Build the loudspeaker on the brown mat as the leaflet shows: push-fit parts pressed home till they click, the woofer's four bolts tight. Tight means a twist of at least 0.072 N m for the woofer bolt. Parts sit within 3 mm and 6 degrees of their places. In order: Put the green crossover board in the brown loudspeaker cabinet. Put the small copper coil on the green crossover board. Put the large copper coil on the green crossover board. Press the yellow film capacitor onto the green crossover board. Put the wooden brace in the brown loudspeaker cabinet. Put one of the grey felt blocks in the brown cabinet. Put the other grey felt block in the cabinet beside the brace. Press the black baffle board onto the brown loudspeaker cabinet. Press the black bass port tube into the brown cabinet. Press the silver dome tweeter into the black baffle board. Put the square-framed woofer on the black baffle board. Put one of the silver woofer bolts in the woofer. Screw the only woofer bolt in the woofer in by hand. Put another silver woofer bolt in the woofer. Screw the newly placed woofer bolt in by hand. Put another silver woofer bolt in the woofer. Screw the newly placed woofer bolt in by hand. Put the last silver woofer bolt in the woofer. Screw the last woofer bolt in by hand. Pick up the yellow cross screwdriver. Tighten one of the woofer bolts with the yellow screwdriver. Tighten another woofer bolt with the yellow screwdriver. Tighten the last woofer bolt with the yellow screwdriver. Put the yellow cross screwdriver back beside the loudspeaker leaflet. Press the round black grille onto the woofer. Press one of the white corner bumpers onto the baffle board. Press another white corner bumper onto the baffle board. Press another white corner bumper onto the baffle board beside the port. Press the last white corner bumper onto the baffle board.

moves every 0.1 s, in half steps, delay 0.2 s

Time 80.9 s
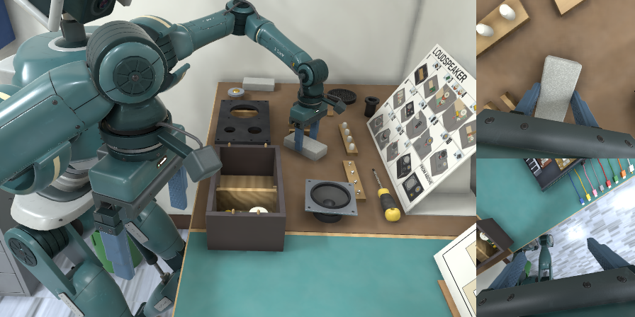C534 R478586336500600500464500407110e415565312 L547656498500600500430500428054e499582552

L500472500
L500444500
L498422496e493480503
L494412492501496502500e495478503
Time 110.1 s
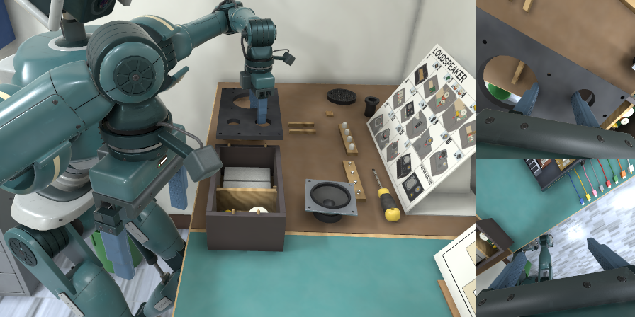C534 R478586336500600500464500407110e415565312 L512627478500600500527500404057e500581551

L472500398
L470498399
L469498402e552476394
L471498414
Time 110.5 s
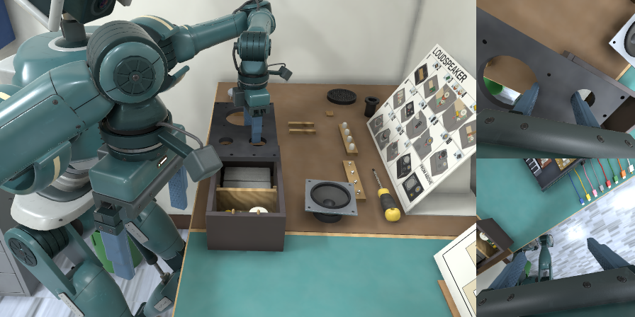C534 R478586336500600500464500407110e415565312 L507627458500600500527500404057e517577530

L478498435
L488498461
L495498485
hold
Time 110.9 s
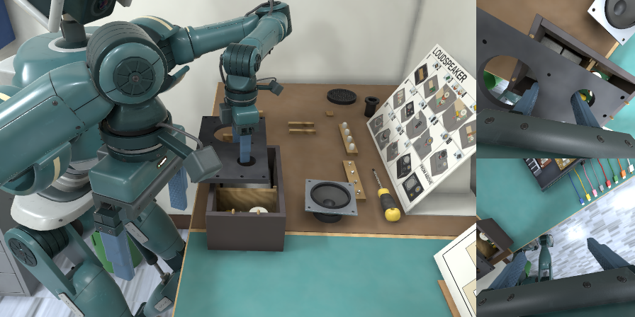C534 R478586336499600500464500407110e415565312 L502627442500600500527500404057e523574513

hold
hold
L516502482
L530506464
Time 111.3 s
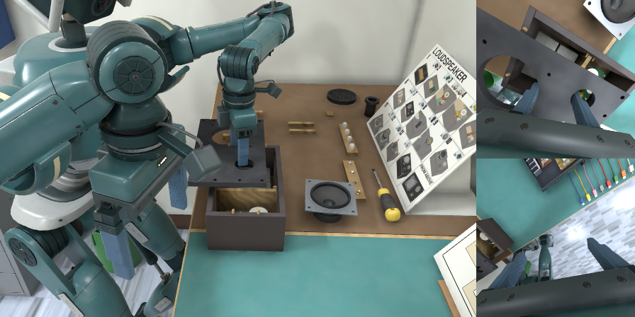C534 R478586336500600500464500407110e415565312 L502627441500600499527499404057e523574513

L540508448
L541510446
L531514461
L517516479497502499500
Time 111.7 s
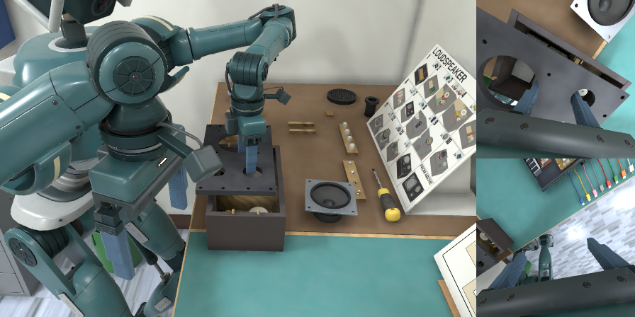C534 R478586336500600500464500407110e415565312 L508629432500600500527500404057e525575504

L506510493
L501502497500500500500
L500498500
hold
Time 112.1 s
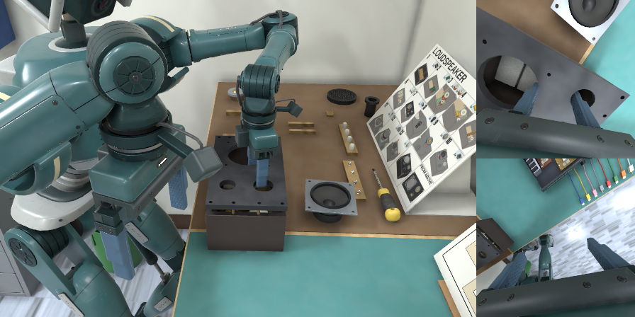C534 R478586336500600500464500407110e415565312 L512631428500600499526499403057e525577502

hold
hold
L500500500
hold
L500502500
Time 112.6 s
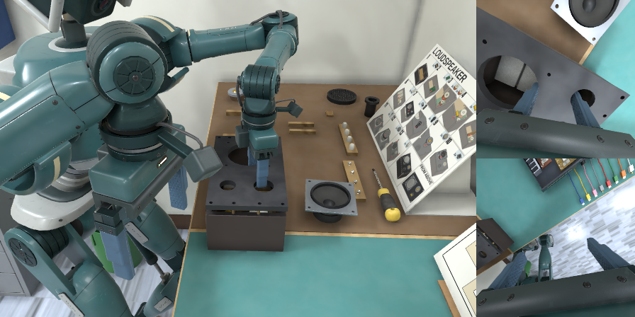C534 R478586336500600500464500407110e415565312 L512632428500600499526499404057e525577502

L500504500
L498508501
L498508501
L500508500
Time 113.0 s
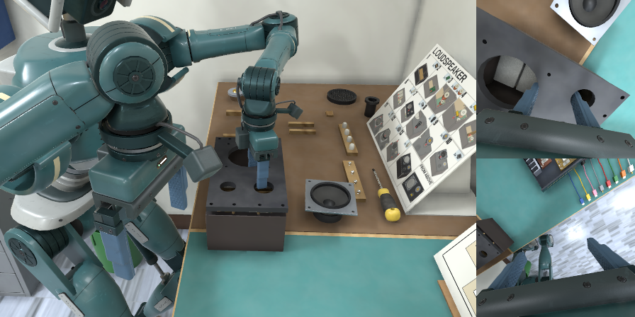C534 R478586336500600500464500407110e415565312 L511633428500600499526499404057e525577502

L503508501500500500500
L502506499
L502506499
L502508499
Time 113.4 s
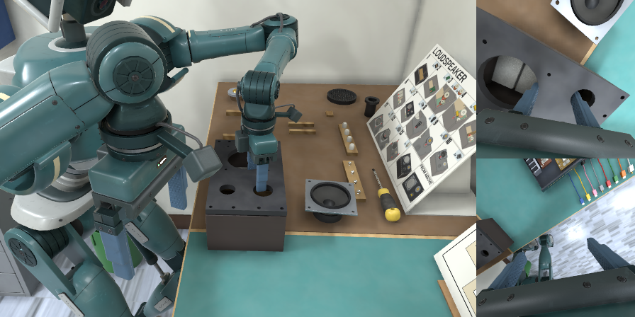C534 R478586336500600500464500407110e415565312 L511635428500600499526499403057e526578502

L502510499
L502514499
L502498499500500500500
hold
hold
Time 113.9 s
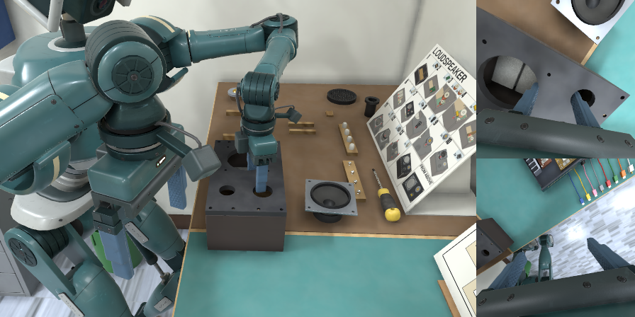C534 R478586337500600500464500407110e415565312 L511635428500600499526499403057e526578502

hold
hold
hold
L502500499497500499514
L502500499497500499509
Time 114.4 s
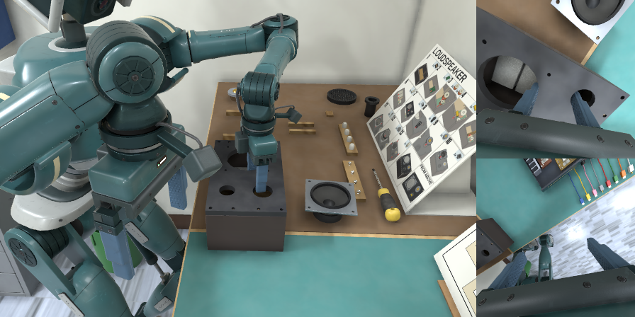C534 R478586336500600500464500407110e415565312 L511635428500600499526500403057e526578502

hold
L500500500
hold
hold
L500500500500500500505
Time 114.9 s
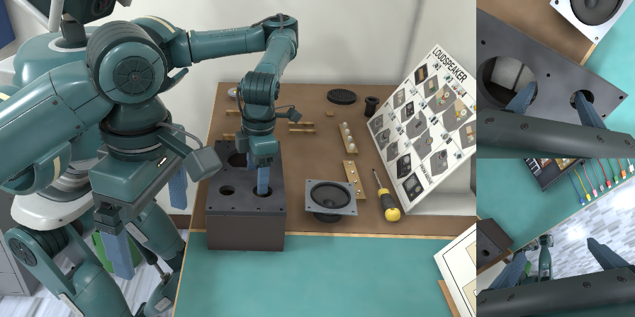C534 R478586336500600500464500407110e415565312 L512635428500600498526498403071e526579503

hold
L500494500
L501476502
L503458507
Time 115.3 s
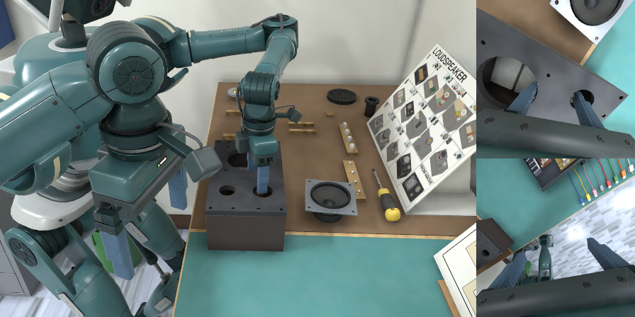C534 R478586336500600500464500407110e415565312 L512634428500600498526498403066e526578503

L516458530
L530468554
L539482570
L540488572
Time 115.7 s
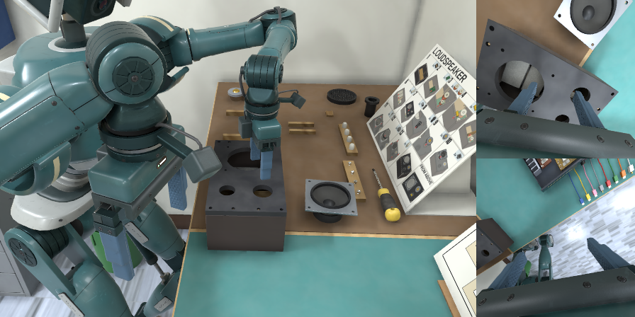C534 R478586336500600500464500407110e415565312 L516626437500600498526498403066e524575510

L532492558
L520496539
L510498517502500499500
hold
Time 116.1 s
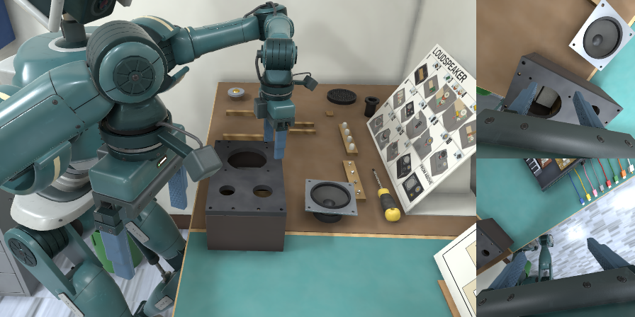C534 R478586336500600500464500407110e415565312 L522624447500600498526498403066e520577523

L500500500
hold
hold
B499505495
B498513487
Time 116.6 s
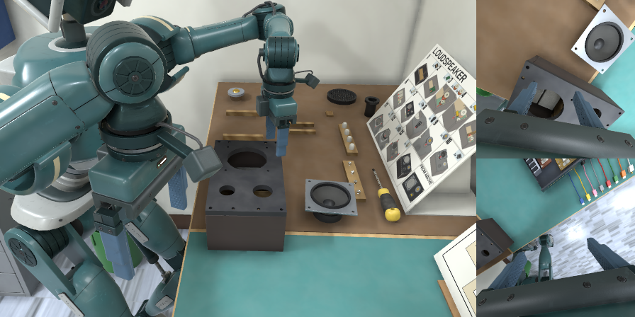C534 R478586336500600500464500407110e415565312 L522624448500600499526499403066e520576523

L501500502 B497521479
B496526473
B495530469
B495531468
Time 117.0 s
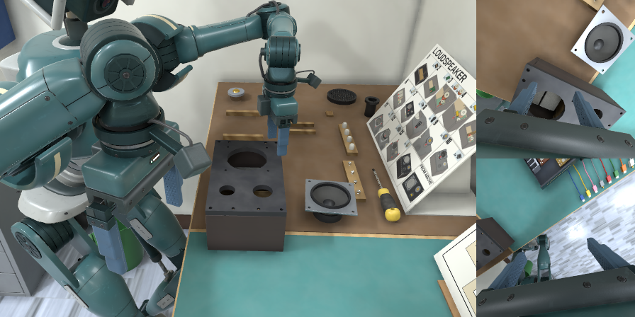C534 R475586340500600500460500408110e410565320 L524624449500600499522499402066e526576525

B495530469
B495526473
B496521478
B498513486
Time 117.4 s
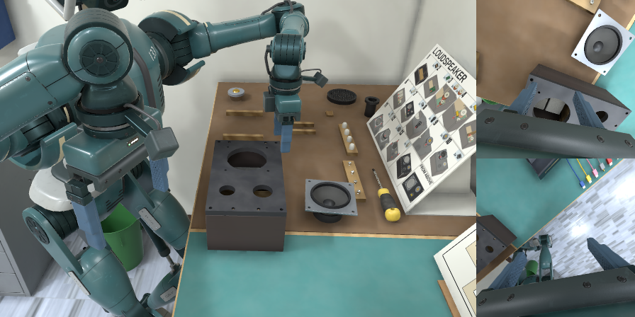C534 R468586348500600500452500413110e401565335 L527624452500600499512499401066e536576527

B500505494
hold
hold
hold
